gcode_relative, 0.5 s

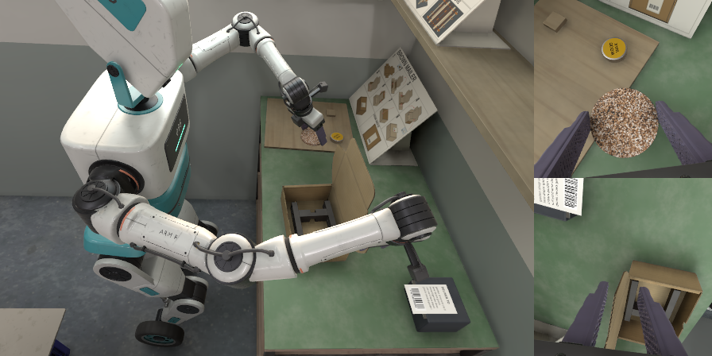R 637 -214 225, 9 36 -93, -98 -14 -15, 40. L 535 287 118, 36 32 -88, 66 -75 0, 86. Base. Camera 372 -629 897, 1 66 -75, 100 6 6

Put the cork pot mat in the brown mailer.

T2 G91 G1 X-37.0 Y-135.0 Z-0.7 A0.0 B0.2 C1.4 S76.3
